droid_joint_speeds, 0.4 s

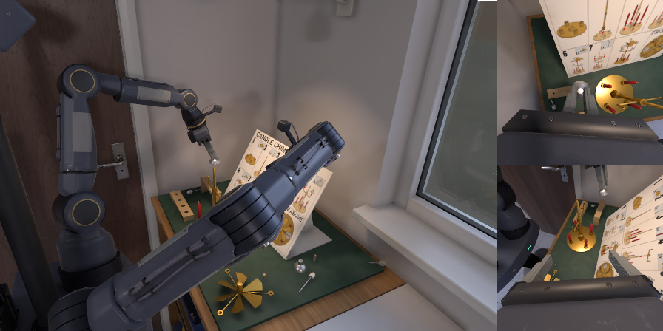R joints 0 52 39 50 -2 91 -82, 534 26 284, -29 66 -70, 91 41 0, 110. L joints 19 11 6 91 -11 54 -27, 506 360 225, 38 -9 -92, -24 -97 0, 12. Torso joints 498. Base. Camera 133 -667 717, 40 80 -44, 90 -44 2

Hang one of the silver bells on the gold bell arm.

[0.00, 0.00, 0.00, 0.00, 0.00, 0.00, 0.00, 0.00, -0.29, -0.37, 0.14, 0.46, -0.19, 0.00, 0.53, 0.93, 0.000, 0.000, 0.000, 0.000]
